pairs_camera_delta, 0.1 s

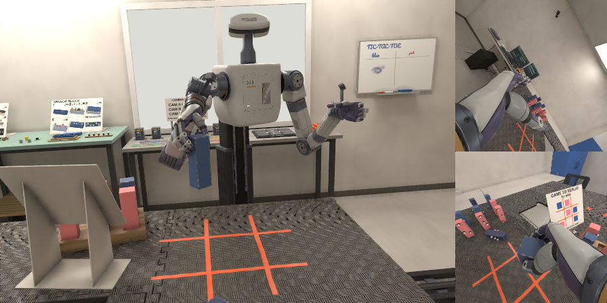R -84 -20 983, 43 86 -27, -77 19 -62, 42, tips 15 18 124, 20 75 125, 4 75 126, -12 75 122, -27 71 109. L 435 -166 1259, -63 7 -77, -77 -12 62, 96, tips 15 12 123, 21 -106 124, 4 -106 125, -13 -107 122, -28 -104 102. Base. Camera 534, -5 -97 -25

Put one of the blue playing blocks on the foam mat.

R: position x=-2 y=-1 z=+1 rotation rx=-0.1 ry=+0.0 rz=-0.2 grip=-15 thumb thumb_x=+2 thumb_y=+30 thumb_z=-8 index index_x=+0 index_y=-17 index_z=-4 middle middle_x=+1 middle_y=-10 middle_z=-3 ring ring_x=+0 ring_y=-3 ring_z=+0 little little_x=+0 little_y=+0 little_z=+0 | L: position x=-2 y=-1 z=+0 rotation rx=-0.1 ry=+0.0 rz=+0.0 | base forward=+17 left=+40 turn_left=+5.6
